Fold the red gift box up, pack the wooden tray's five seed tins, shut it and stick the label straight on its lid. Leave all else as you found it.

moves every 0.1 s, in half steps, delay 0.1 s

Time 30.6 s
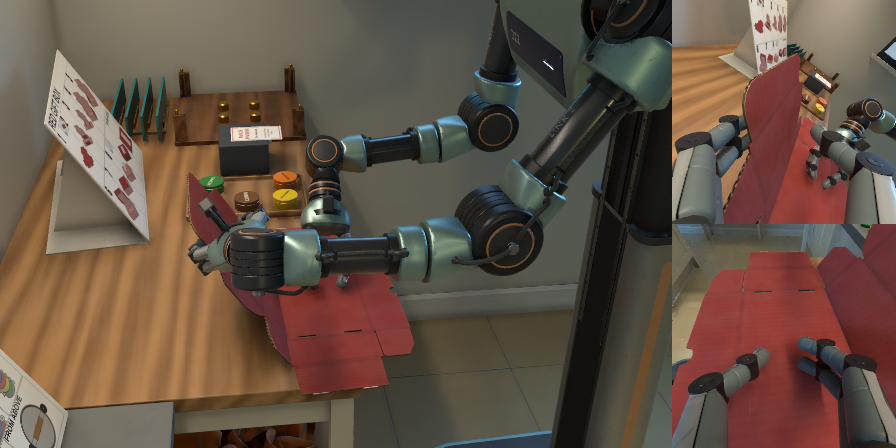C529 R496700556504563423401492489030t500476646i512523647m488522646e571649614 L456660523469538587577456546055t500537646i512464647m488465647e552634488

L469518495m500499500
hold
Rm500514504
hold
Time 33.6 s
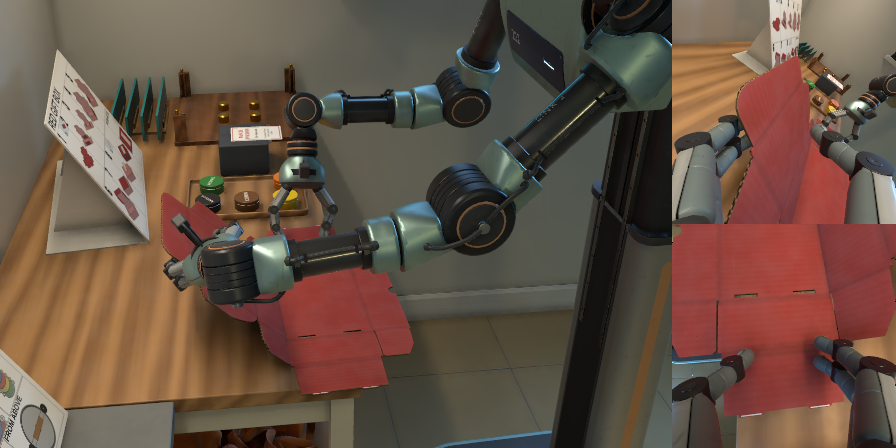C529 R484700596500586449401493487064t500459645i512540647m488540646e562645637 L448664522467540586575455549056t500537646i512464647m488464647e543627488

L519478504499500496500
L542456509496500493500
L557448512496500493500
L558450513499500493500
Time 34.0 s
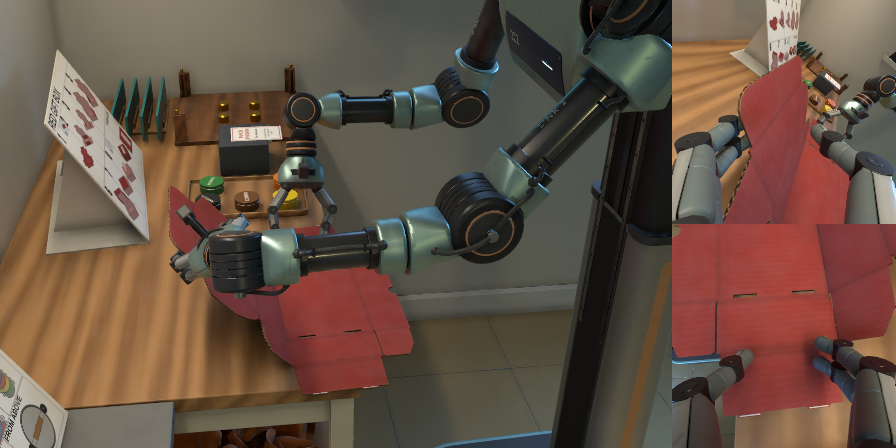C529 R483700596501586449401493487064t500458645i512540647m488539646e561646636 L452660522468542585573454550056t500537646i512464647m488464647e548631488

L560456512500500494500
Rm500501502 L563460512499502496500
L564468514498504494500
Rt500501501m500502502 L568474516499506490500
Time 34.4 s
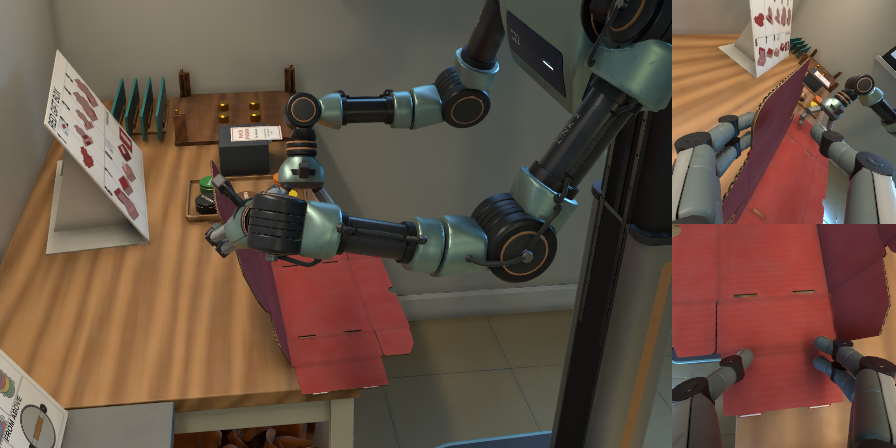C529 R483700596501586449401493487064t500459645i512540647m488539646e561646636 L466650525470544584571452551056t500537646i512464647m488463647e560639490

L570478517500506487500m500501499
L570482517498508488500m500502499
Rt500501501 L571484516497510487500
L570488517498510486500
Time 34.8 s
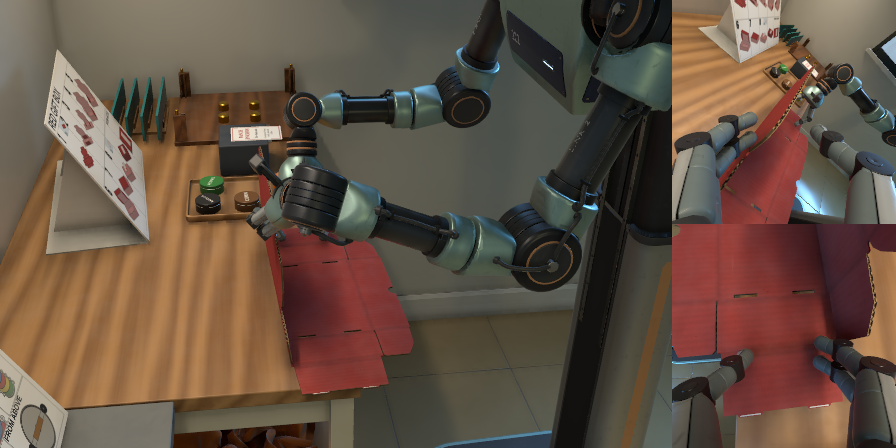C529 R484700596500586449401493487064t500459645i512540647m488539646e562646636 L481645528476548585569447549057t500537646i512464647m488463646e569643491

L570496517498508488500
L570508517498506491500m500502500
Rm500503502 L571514519496506493500
L570518517498506494500
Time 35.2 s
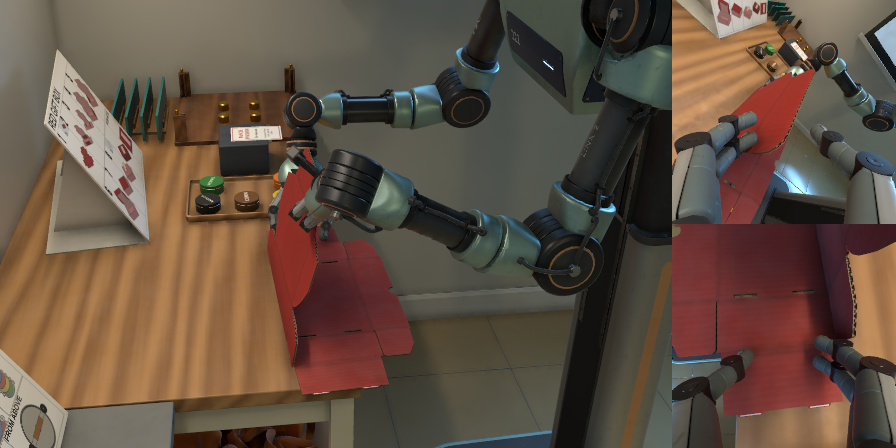C529 R484700596500586449401493487064t500459646i512540647m488539646e561646636 L497645532485551585567443547056t500537646i512464647m488463646e577647494

Rm500503501 L553518510502510506500
Rm500503501 L537520503507514520500m500502500
L526522497510518531500
Rm500503501 L518522493513518537500
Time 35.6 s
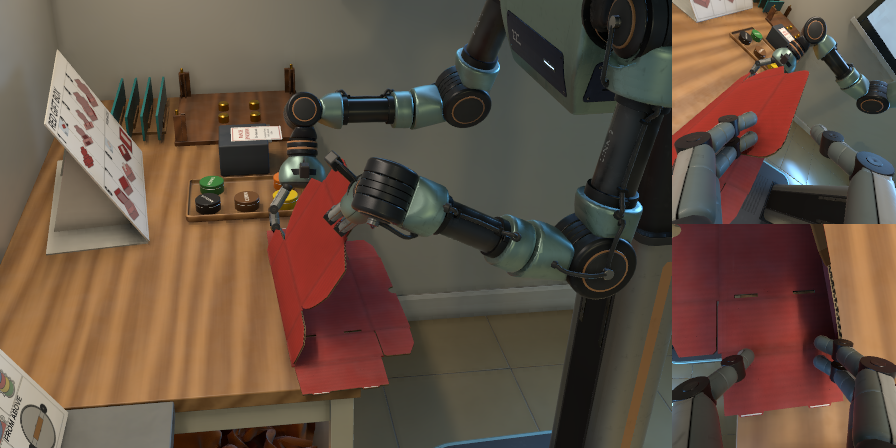C529 R484700596500586449401493487063t500459646i512540647m488540647e562646636 L510649534488549586573446541056t500537646i512464647m488464646e589649494

L515524493515520540500
L513524494515520540500
L513524494515520540500m500500501
L515524493515518540500
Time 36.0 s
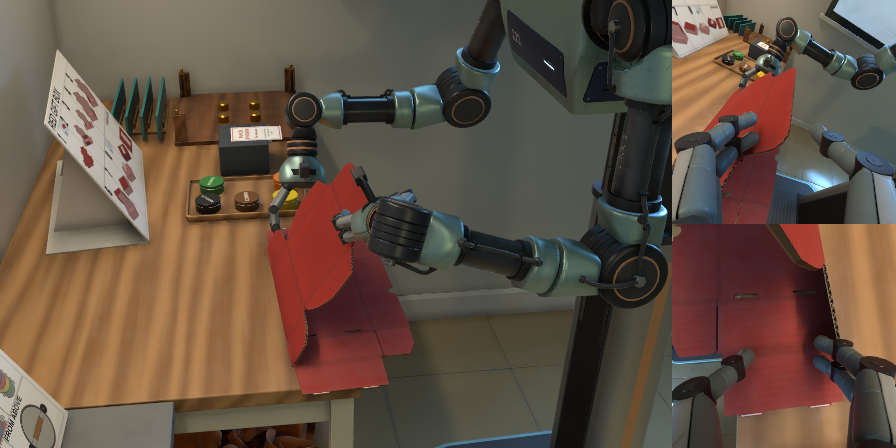C529 R484700596500586449401493487063t500459646i512540647m488540647e562646636 L514653532488537592591467525055t500537646i512464647m488465646e597649489

L515524493514518541500
L513524494512520539500
L513522494514520538500
Rt500499501 L515522496515520540500
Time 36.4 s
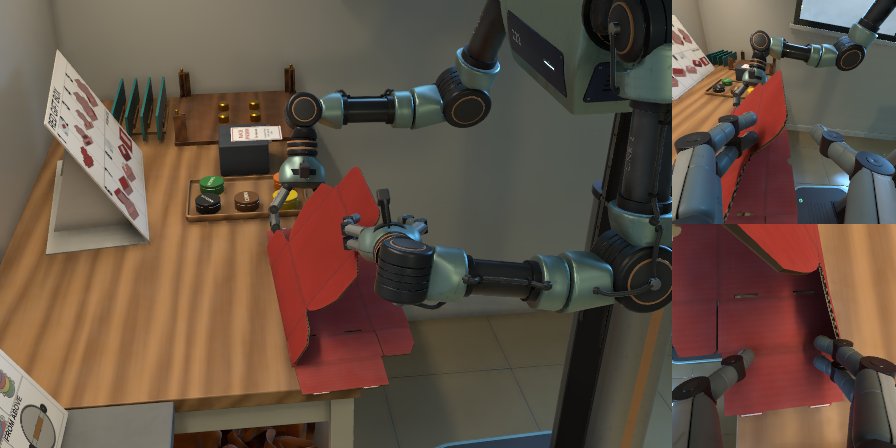C529 R484700596500586449401493487063t500460646i512540647m488540647e562646636 L518658531493524597599494509056t500537646i512464647m488464647e600648486

L520528496511518535500m500500499
L526534499506518529500
L535540502502520521500
Rt500499500 L541542505500518516500
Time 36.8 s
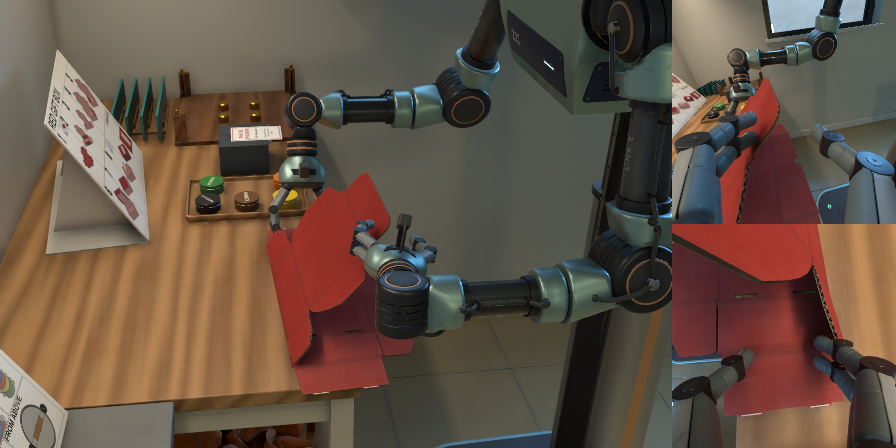C529 R484700596501586449401493487063t500459646i512540647m488540647e561646636 L523664530501515599598520496056t500537646i512464647m488463647e599648485

L536536506499514511500m500502500
L525528505498510507500
Rm500503501 L513514502498506504500
Lm500503500
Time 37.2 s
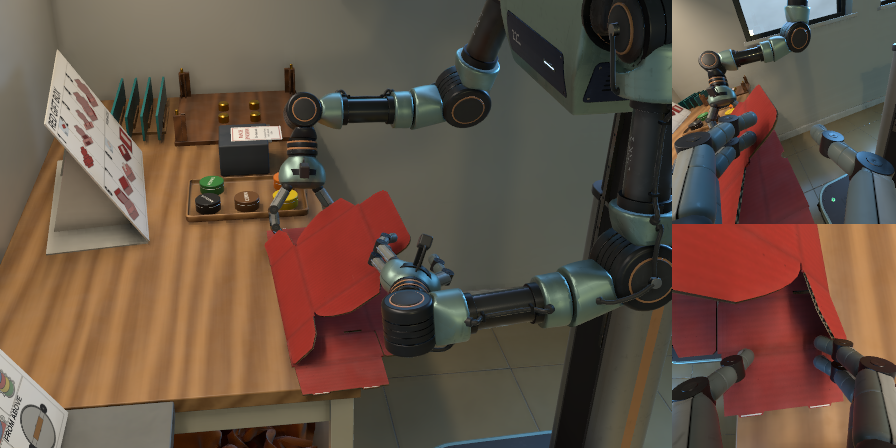C529 R484700596500586449401492487064t500459645i512540647m488540647e562646636 L531671531510515598594530485057t500537646i512464647m488462647e601648487

hold
Lm500504500
hold
Rt500499501
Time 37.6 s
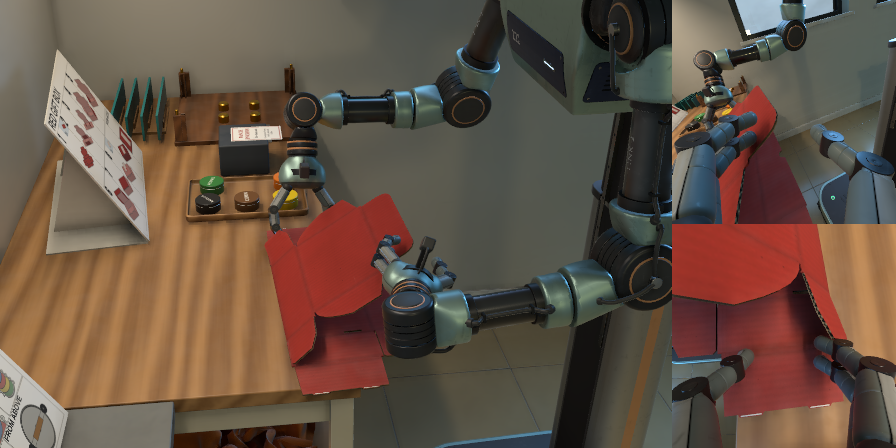C529 R484700596500586449401492487064t500459645i512540647m488540646e562646636 L531672531511516598594530484057t500537646i512464647m488463647e601648487

hold
Ri500501500
Ri500501499m500503501 Lm500503499
hold
hold
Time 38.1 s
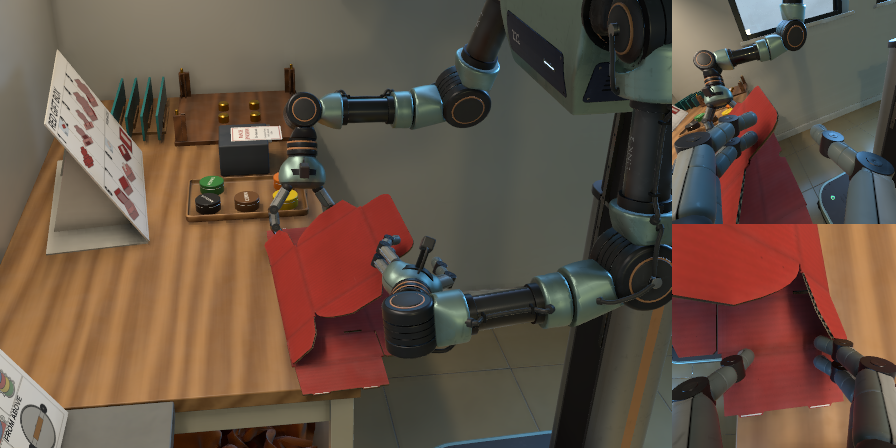C529 R484700596500586449401493487063t500459645i512540646m488540646e562646636 L531672531511516598594530484056t500537646i512464647m488464646e601648487

Lm500503500
hold
Ri500501501 Lm500502500
Rt500498501
Ri500501501
hold
Ri500501500 Lm500501500
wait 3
Lm500501500
hold
hold
Rm500504501
hold
